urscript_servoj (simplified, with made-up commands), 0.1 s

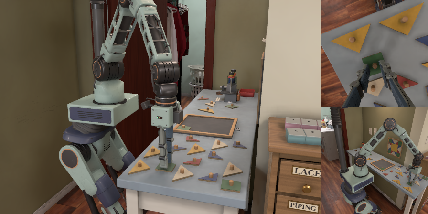R joints 34 33 -11 104 9 43 -44, 394 -329 33, 1 0 -100, 9 100 0, 28. Torso joints 337. Base. Camera 668 -1214 461, -30 92 -27, 95 31 0
servoj([0.5851, 0.5842, -0.1941, 1.8152, 0.1623, 0.7508, -0.7761])
rq_move(204)
set_torso([0.337])
set_base([0.000, 0.000, 0.0000])

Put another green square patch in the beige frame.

servoj([0.5838, 0.5830, -0.1944, 1.8203, 0.1620, 0.7462, -0.7752])
